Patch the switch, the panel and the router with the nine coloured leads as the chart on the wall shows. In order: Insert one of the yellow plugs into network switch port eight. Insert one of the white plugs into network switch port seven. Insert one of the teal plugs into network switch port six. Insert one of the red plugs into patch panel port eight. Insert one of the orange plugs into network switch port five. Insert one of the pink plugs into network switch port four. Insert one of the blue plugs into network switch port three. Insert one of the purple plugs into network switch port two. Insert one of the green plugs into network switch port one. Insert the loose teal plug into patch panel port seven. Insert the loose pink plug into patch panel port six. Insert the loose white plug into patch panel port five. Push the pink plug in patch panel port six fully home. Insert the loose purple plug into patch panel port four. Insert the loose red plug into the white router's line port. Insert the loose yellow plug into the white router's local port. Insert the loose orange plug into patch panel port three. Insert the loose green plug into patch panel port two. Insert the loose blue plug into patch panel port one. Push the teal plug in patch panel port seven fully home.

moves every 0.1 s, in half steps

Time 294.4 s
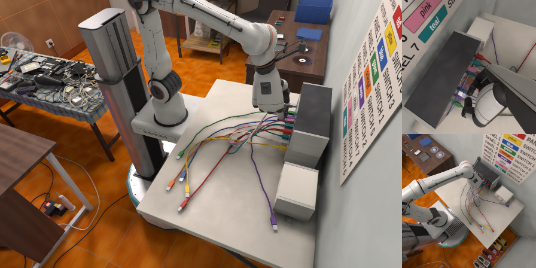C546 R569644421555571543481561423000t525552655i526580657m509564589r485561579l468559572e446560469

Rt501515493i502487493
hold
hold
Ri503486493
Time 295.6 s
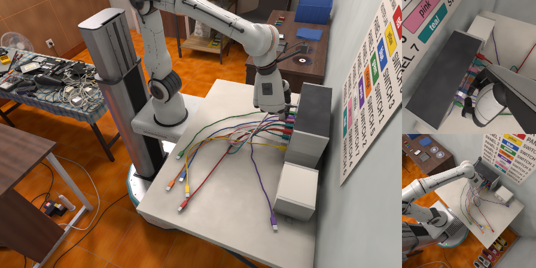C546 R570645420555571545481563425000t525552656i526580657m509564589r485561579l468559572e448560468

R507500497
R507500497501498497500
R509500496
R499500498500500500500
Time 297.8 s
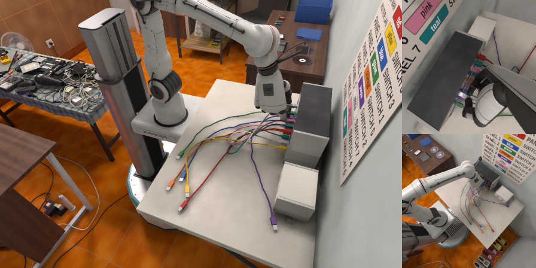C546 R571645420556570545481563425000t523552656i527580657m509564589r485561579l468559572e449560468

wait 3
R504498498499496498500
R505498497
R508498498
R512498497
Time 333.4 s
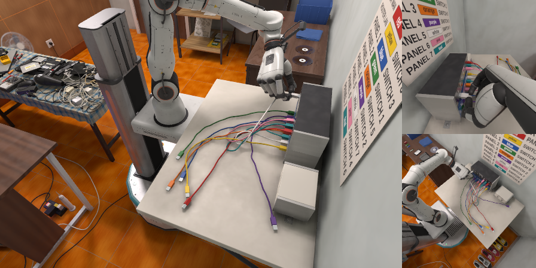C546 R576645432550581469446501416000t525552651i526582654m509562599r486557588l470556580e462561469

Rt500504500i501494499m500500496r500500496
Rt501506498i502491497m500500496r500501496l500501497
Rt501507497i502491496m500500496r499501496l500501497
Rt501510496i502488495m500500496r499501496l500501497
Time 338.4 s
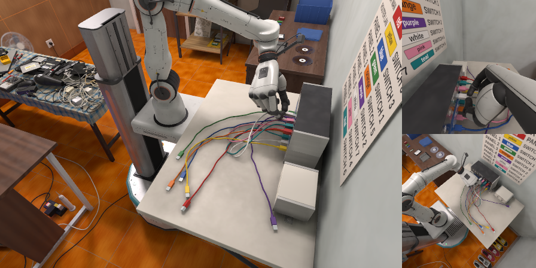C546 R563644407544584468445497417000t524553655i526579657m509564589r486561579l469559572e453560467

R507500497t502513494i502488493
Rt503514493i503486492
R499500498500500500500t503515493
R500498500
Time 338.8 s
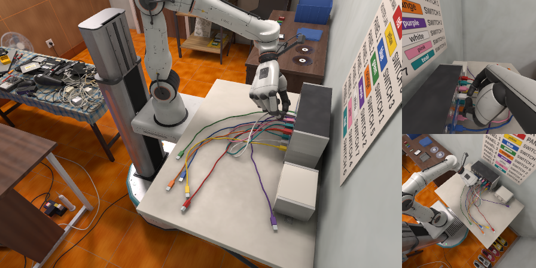C546 R563644407544583467444497417000t524553655i526579658m509564589r486561579l469559572e453560467

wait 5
Rt502512494i502488493m500499502r500500502l501499502
Rt502505497i501495496m500499508r500496504l501499504
Rt501497499i500504499m500500511r500497507l501499507
Rt501495499i499506499m500499508r500497511l501498507
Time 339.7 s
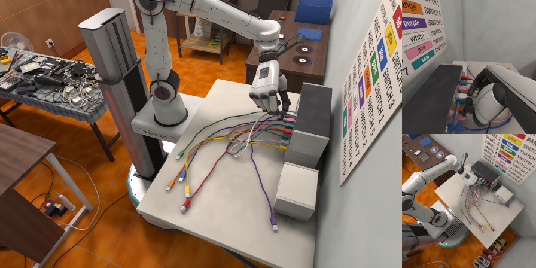C546 R563644407544583467444497417000t524553655i526580657m509563593r486559582l469558574e453560467

Rt501494500i499507500m500500504r500499509
Ri499504500m500500503l500499503
Rt500499500i500501500m500500503r500500503l500500502
Rm500500503l500500502
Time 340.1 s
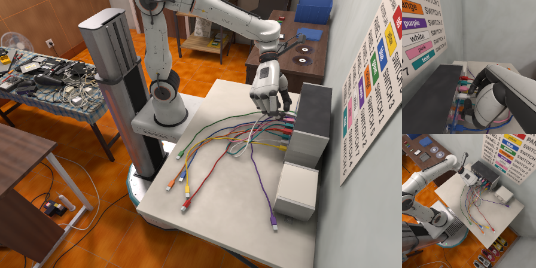C546 R564644407544583467444497417006t525548654i525586657m509563602r486557593l469557582e453560467

R495500498m499500503l500500502
R492504497
R492504497503500501500m500500502l501499502
Rm500499502
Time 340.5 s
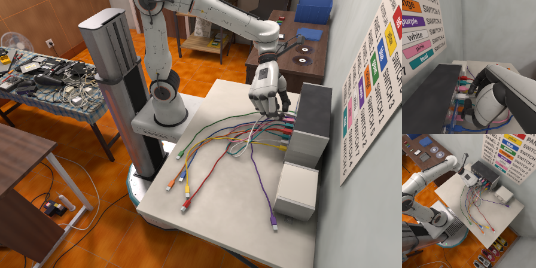C546 R563644406544584468444498417005t525548654i525586657m509562604r486557593l470556584e453560467

R497500499500500500500
hold
hold
R499498498t500504500i500495500
R499496498
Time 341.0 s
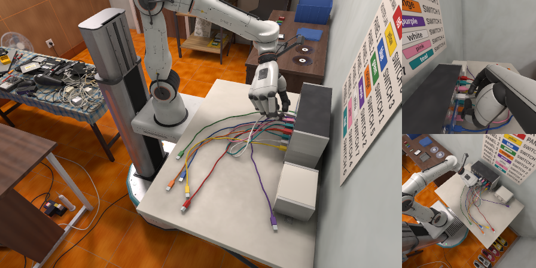C546 R563644406544584468444497417004t525548654i525586656m509561605r486557593l470556584e453560467

R498496501t500504500
Rt500498500i501495500
R501498497i501495500
R505500496i501495500
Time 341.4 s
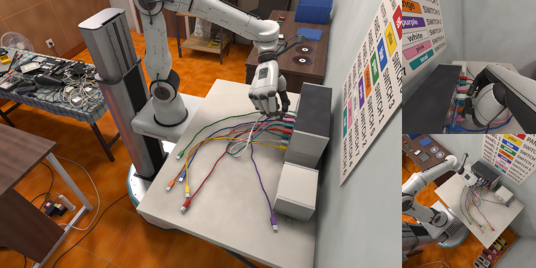C546 R563644406544584468444497417000t524549654i526579657m509561605r486557593l470556584e452560467

R507500497i500495500
R507500497t500506499i500496498m500501499r500501499l500500499
R506498495t501512496i501492495m500500496r500501496l500501497
R511498495t502518493i503486491m500500495r500500496l501500496
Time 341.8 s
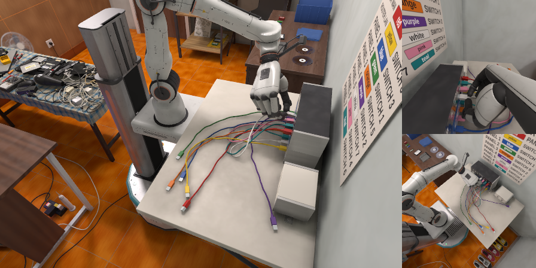C546 R564644406544584468444497417000t523550654i526578657m509562604r486557592l470556583e454560467

R514500493t503518492i503484490m500500495r500500496l501501496
R516500492m500500495r500500496l501501496
R516498492m500500496r500500496
R516498492i494484491m500500496r500501496l500501497
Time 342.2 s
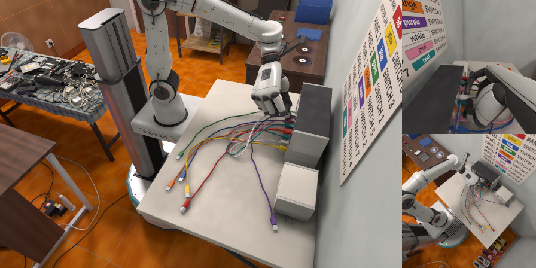C546 R565644405544584468444498417000t520551654i537577657m509562597r486557587l470557578e455560466

Ri492485491m500500496r500501496l500501497
Rm500500496r500501496l500501497
Ri494485490m500500496r499501496l500501497
hold
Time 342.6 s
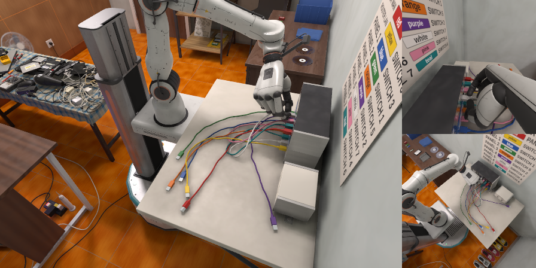C546 R566643405544584468444497417000t517550655i527578658m509562592r486558582l469558574e456560466

Ri502483490m500501497r499502498l500501498
hold
Rm500502498r500502499
R501504497t504510496i499490495m500501500r500500499
R497504499t501501500i500499500m500499501r500499500l500500501
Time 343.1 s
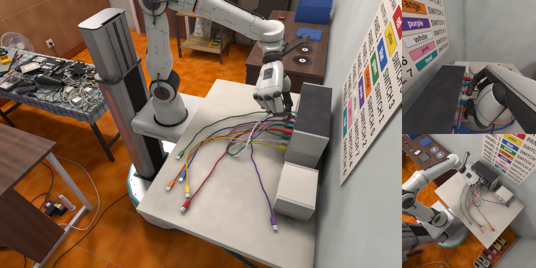C546 R566643405544584468445497417000t518551654i529578657m509564589r486560580l469559573e456560466

R494506501t501499500i501501500
R486506504501500502500t501498500i501502500
R483506506499500503500t501498500i501503500
R483506506t500497500i501503500
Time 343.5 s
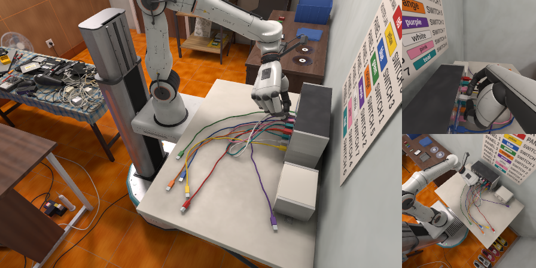C546 R564644405543584467445496417001t518549655i530579657m509562590r486559580l468559573e454560467

R487504506t502497500i499508500m500499506r500499505l500499502
Rt504500500i498506500m500500509l501497506
Rt504501500i496504500m500500509l501498504
R499500498501500502500t503501500i497500500m500500509r500499508l502498507
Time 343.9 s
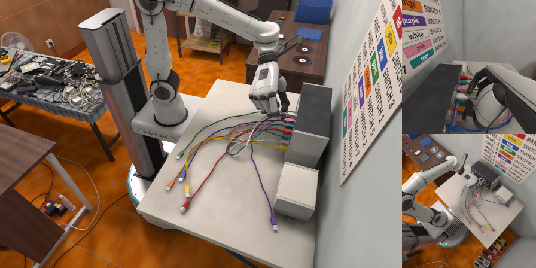C546 R563645406544584467445496417006t522547655i528586657m509562599r486558585l469557578e453560467

Rt502501500i497499499m500500506l501499506
Ri498499499m500500504r500500506
Ri498500500r500500503
Rt501500500m500500501
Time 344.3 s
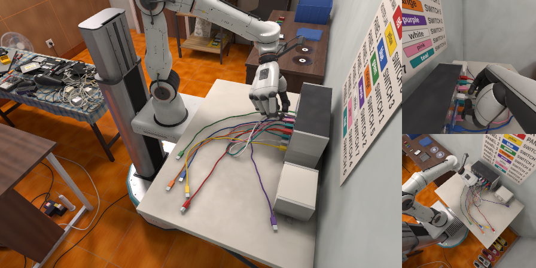C546 R563645406543584467445496417004t524548655i525585657m509561605r486557593l470556584e454560467

R498498501i499500500l501500501
Rt500505500i500495500
R497494499t500505500
R497494499i501495500
Rt501503500i501495500
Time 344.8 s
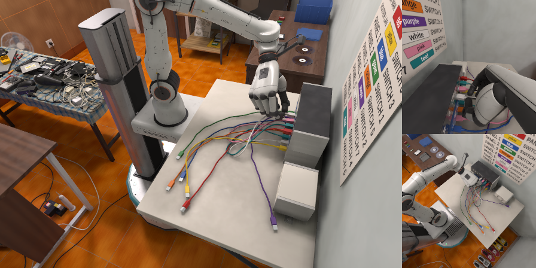C546 R563644406543584467445496417000t524552655i526581657m509561605r486557594l470556585e453560467

R502498499t500498500i500495500
R503498496501500497500i500495500
R505498496i501495500
R505498496t501504498i501497498l500500499
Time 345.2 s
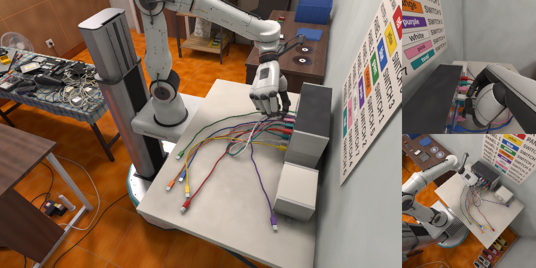C546 R563644406544584468445497417000t523551654i527575657m509561605r486557594l470556585e453560467

R507498497t502511496i502493495m500501497r500501496l500500497
R511498495t503517493i502488492m500500495r500500496l500500496
R514498493t503513495i502489494r500500496
R516498492t502510497i501491496m500500495r500500496l501501496
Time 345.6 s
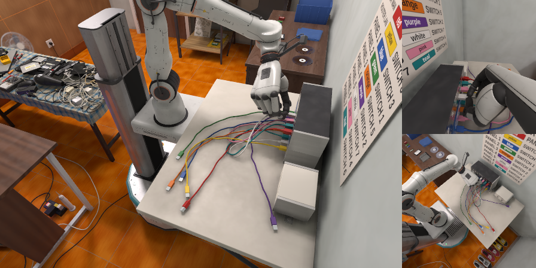C546 R564644406544584468444497417000t523554654i527576656m509561600r486557589l470556581e455560467

R518498491t503510496i502491495m500500496r500500496
R520498491i502490495m500500496r500501496l501501497
Rt503511495i502489494m500500496r500501497l500501497
hold
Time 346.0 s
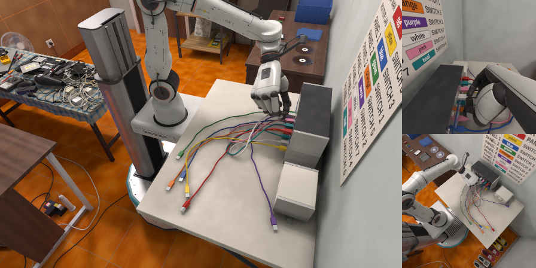C546 R564644406544584468444497417000t522555654i526577656m509562595r486558585l470558576e455560467

R520498491500500500500t503512495i502487494m500501497r499501497l500501498
hold
Rt504513494i503486493m500501498r499502498l500501498
R515500491t504511495i503488494m500501500r500501500l501500500
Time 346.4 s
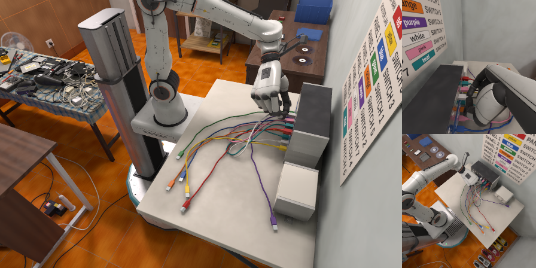C546 R564644406544584468444497417000t523555654i527577656m509563592r486559582l469559574e455560466

R512500492t503504497i501496497m500500503r500499503l501498503
R511498495t501496500i498505500m500498511r500498509l500499504
R508496498t501493500i497509500m499498511r500500507l501498508
R501492502t502492501i498510501m500498506r500500505l500499506
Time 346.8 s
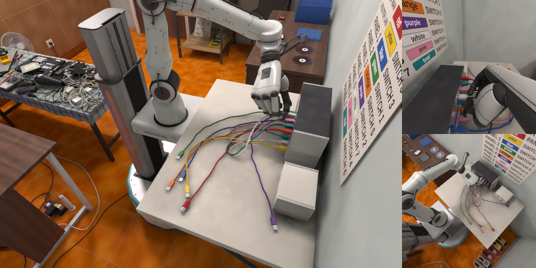C546 R565643406544584468444497417000t522553653i526583656m509561603r486558590l470556581e455560467

R496488506t503492503m500500503r500500503l501499505
R489486501503498501500t502495502i500501500m500501502r500500503
R483484488504494500500t500500501i500499500r500500502
R477486475509490500500r500500502
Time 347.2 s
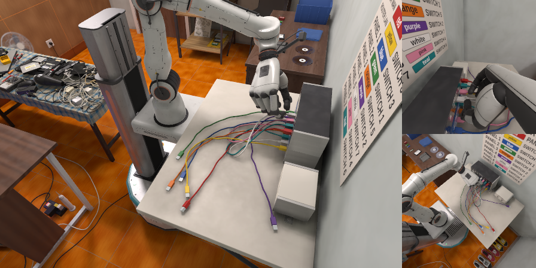C546 R562641405545585471447499415006t525546655i525586656m509562605r486558593l470556584e451560467

R476494472512488501500r500499501
R477500475512488501500
R483504482510490502500
R488502488507492501500
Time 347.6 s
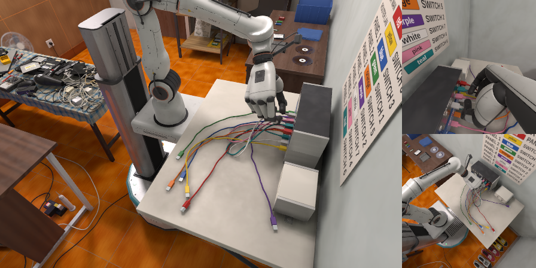C546 R558641401546587482454506411005t525548655i525586656m509562605r486557594l470556584e444560468

hold
hold
hold
hold
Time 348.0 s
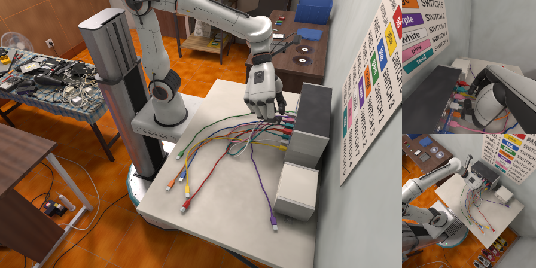C546 R558641400546587483455507411005t525548655i525586656m509562605r486557594l470556584e443560469

R504502498500502500500t500505499i501495500
R506504499
R504504500
R502502499t500503500i500495500
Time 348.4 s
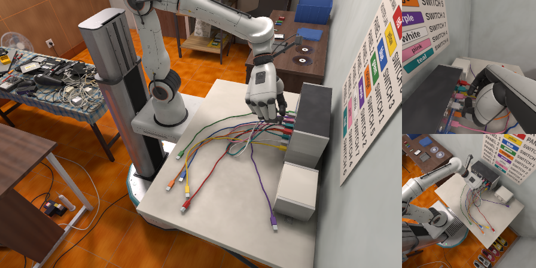C546 R559642400546587483454507411000t525552654i526581657m509562605r486557594l470556584e444560468

R503504496i500495500
R507506497t500503500i500495500
R509506496t500503500i501495500
R511504495t500504500
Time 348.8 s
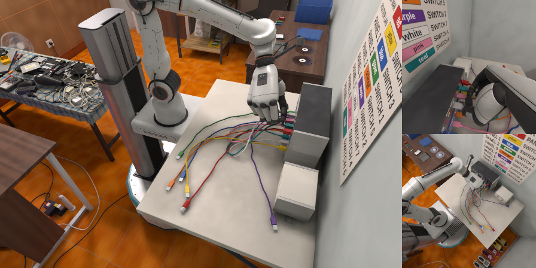C546 R561643400546587483455507411000t525555655i527575656m509562605r486557594l470556584e446560468

R511504495t500504500i501496500
R511504495t500504500i500496500
R511504495t500504500
R511504495t500500499i499500500
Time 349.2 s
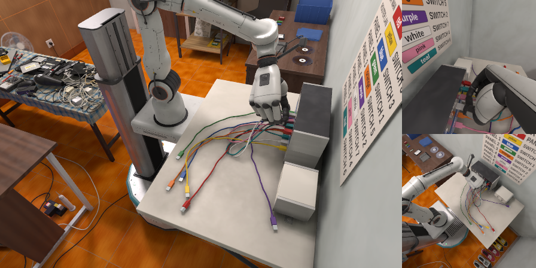C546 R563643399546587483454507411000t524557655i527574657m509562605r486557594l470556584e448560467

R509506496t501506497i501494497m500500498r500500498l500500499
Rt502512493i502489493m500499495r500500496l500500496
Rt503517492i503485491r500500496l501500496
Rt503516492m500500495r500500496l501501496
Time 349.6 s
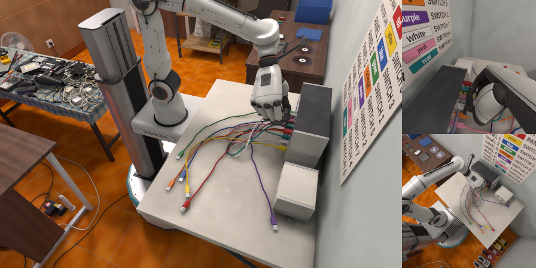C546 R563643399546587483454507411000t523558653i527573655m509561601r486557590l470556581e449560467

Ri503486492m500500495r500500496l501501496
Rr500500496
Rt503515493m500500497
R499506498504498503500t503510495i502492495m500500501r500501500l501500500
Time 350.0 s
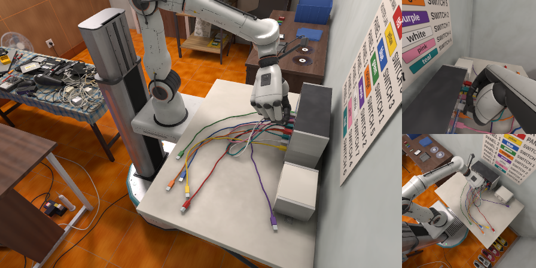C546 R563643399546587483455507411000t523558653i527572655m509561596r486557586l470557577e449560467

R496504497507496506500t502500499i500503499m500500503r500501505l500499502
R491504500t501492501i498511501r500500506
R486504502i498511502m500500503r499500506l500499502
R484504503503500501500t500493502i498509503m500500503l500500502
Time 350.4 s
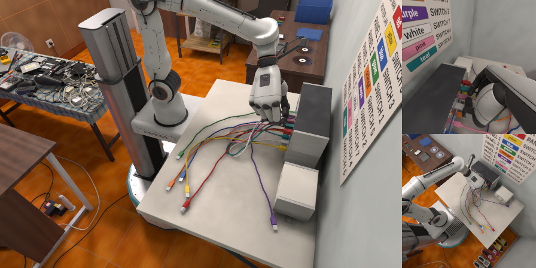C546 R561643399544589487456508411000t525551654i526581655m509561600r486557592l470556580e448560468

R486506502t500496501i499506502m499500503r500500502l500500502
R492508502m499500503r500500501l500500502
R497510499500500500500i499504501m500500503l500500503
R499510498t499500500i499503502m500500503
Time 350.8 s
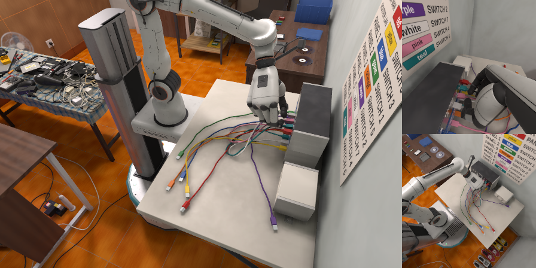C546 R560644399544589487456509411002t525549654i526584655m509561604r486557594l469556583e447560468

Rm500501502l501500502
hold
Rt498500500i499503502
Rl500500501
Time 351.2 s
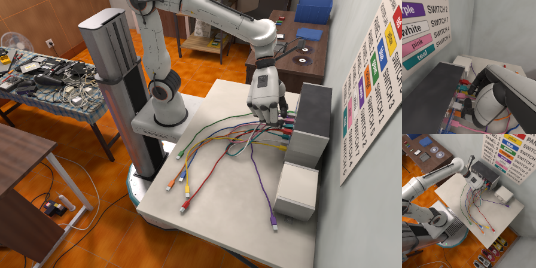C546 R560644399544589487456509411003t525549654i526584656m509562605r486557594l470556584e447560468

Ri499503502
R500508500t499503500i500500501
R502506499498502501500t499505500i500496501
hold
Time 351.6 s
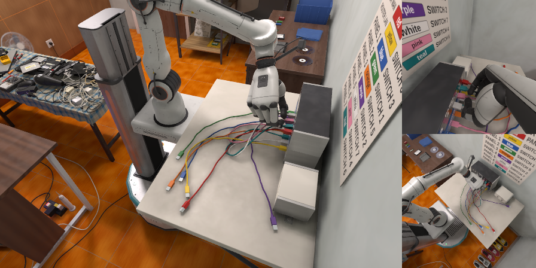C546 R560644399544589485455507411000t525551655i526582656m509562605r486557594l469556585e447560468

R504506498498502501500t499504500i500496501
Rt500504500i501495500
R506504499499500503500i501495500
R508504498t500504500i501495500
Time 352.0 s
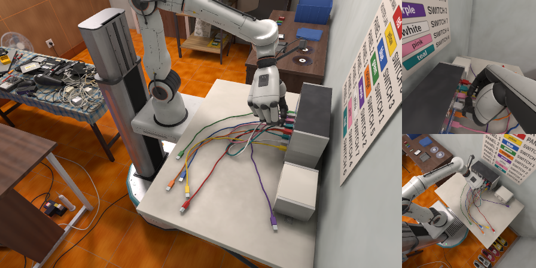C546 R561644399543589484454506411000t524555655i527577657m509562605r486557594l469556585e449560467

R511504499t500504500i499500500
R513504499t501502499i500497499
R514504496t502503498i501496498m500500498r500500498l501500498
R517504494498498501500t502503498i501494498m500500496r500501497l501500497
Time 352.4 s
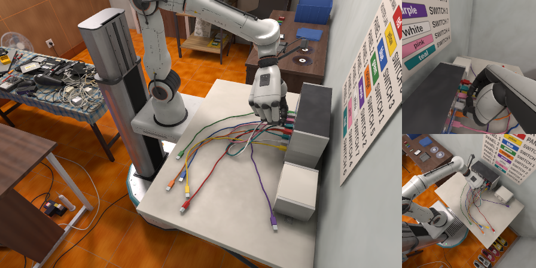C546 R561644399542589484454506412000t523556654i526577656m509562604r486557593l470556584e450560467

R521504492i501495498r500501496l501500497
R521506492m500500497l500500498
R521506492
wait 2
R515504495t502503499i500496499
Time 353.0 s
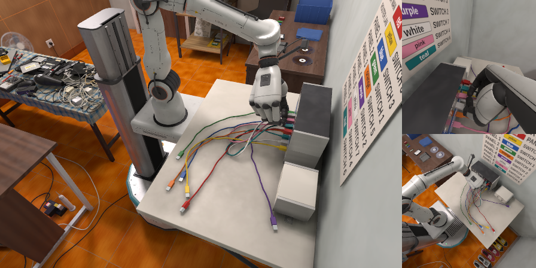C546 R562644399542589483454505411000t522555654i526578656m509562600r486558590l469556581e451560467

R510502498t502499500i500501500m500500502r500500501l501500501
R506498499t502495500i499505500m500500503r500500503l500500503
R500496500t502494501i499506501m500499504
R494492501t502493501i499507501m500500503r500500503l500500502
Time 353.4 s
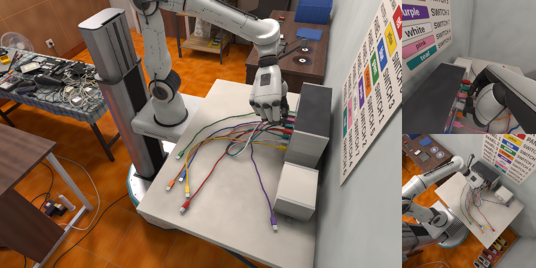C546 R562644399542589483455505411000t523553653i526581656m509562603r486558592l469556584e449560467

R487488501t502494501i499505501
R484486503t501497501
R482488504t500500501i500499500
R487492501t499501500i500499500
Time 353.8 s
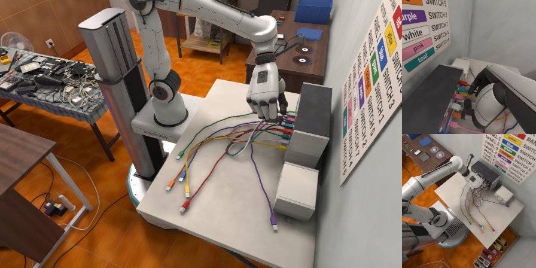C546 R559641400542589484455505411005t525548655i525585657m509562605r486558594l469556584e446560468

R496496500
Rt500501499
hold
Rt500497500i499503500
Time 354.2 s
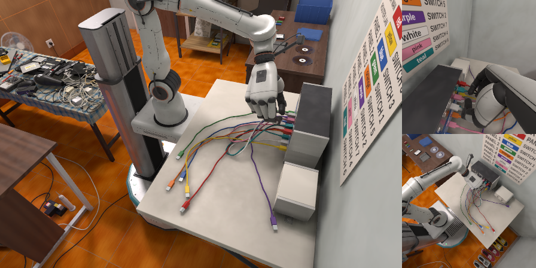C546 R558641400542589484455505411003t524549654i525585657m509562605r486558594l469556584e445560468

R494500501i500503500
R490500502
R489498505
R490496507
